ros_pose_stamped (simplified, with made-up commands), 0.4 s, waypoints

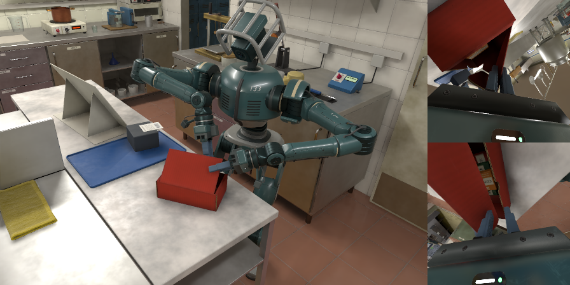R 432 27 117, 31 35 -89, -92 -14 -37, 25. L 495 78 123, 47 -82 -32, 67 10 73, 7. Base. Camera 1304 500 751, -77 -40 -50, -48 88 3
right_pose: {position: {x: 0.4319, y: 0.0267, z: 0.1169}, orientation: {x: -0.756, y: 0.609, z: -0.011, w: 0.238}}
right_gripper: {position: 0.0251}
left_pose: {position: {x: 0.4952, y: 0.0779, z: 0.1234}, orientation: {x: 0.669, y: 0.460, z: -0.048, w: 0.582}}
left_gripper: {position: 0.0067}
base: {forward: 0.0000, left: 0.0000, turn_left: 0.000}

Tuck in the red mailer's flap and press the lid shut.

right_pose: {position: {x: 0.4377, y: 0.0254, z: 0.0987}, orientation: {x: -0.767, y: 0.595, z: -0.006, w: 0.239}}
right_gripper: {position: 0.0255}
left_pose: {position: {x: 0.4857, y: 0.0762, z: 0.1101}, orientation: {x: 0.676, y: 0.409, z: 0.012, w: 0.612}}
left_gripper: {position: 0.0000}
base: {forward: 0.0000, left: 0.0002, turn_left: 0.000}
